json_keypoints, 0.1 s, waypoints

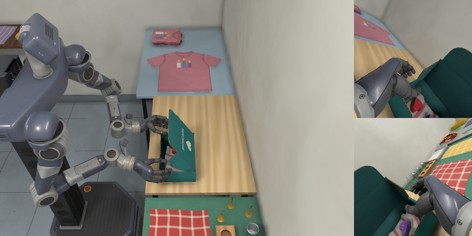R 465 -111 112, 90 36 -25, 39 -92 8, 42, tips 15 18 125, 21 75 126, 4 76 125, -13 76 122, -27 78 109. L 465 112 111, 90 -35 -25, -38 -92 -8, 43, tips 15 -18 124, 21 -75 125, 4 -76 125, -12 -76 122, -27 -78 110. Base. Camera 523 -896 1178, -1 71 -70, 100 0 -1
{"right": {"points": [357.0, -154.3, 141.3, 452.9, -82.5, 109.5, 477.2, -139.9, 114.3], "thumb": [15.5, 18.1, 124.7], "index": [21.1, 75.5, 125.6], "middle": [4.3, 75.6, 125.0], "ring": [-12.9, 75.9, 121.7], "little": [-27.4, 78.2, 109.0]}, "left": {"points": [356.5, 154.7, 140.5, 453.0, 83.5, 108.6, 476.9, 141.2, 113.5], "thumb": [15.0, -17.7, 124.2], "index": [21.2, -75.1, 125.2], "middle": [3.7, -75.7, 125.1], "ring": [-12.1, -75.6, 121.8], "little": [-27.0, -77.5, 109.6]}, "base": [0.0, 0.0, 0.000]}

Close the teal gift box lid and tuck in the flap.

{"right": {"points": [337.3, -164.1, 152.6, 432.9, -92.4, 119.6, 457.2, -149.9, 124.2], "thumb": [15.6, 18.0, 124.7], "index": [21.2, 75.3, 125.6], "middle": [4.3, 75.7, 125.0], "ring": [-12.7, 75.3, 121.7], "little": [-27.2, 78.3, 108.9]}, "left": {"points": [326.6, 164.3, 151.3, 422.8, 92.8, 118.7, 447.0, 151.9, 123.5], "thumb": [15.2, -16.9, 124.0], "index": [21.0, -75.6, 124.8], "middle": [3.7, -75.8, 125.0], "ring": [-12.2, -76.1, 121.5], "little": [-27.5, -77.1, 109.6]}, "base": [-0.2, -0.4, 0.000]}
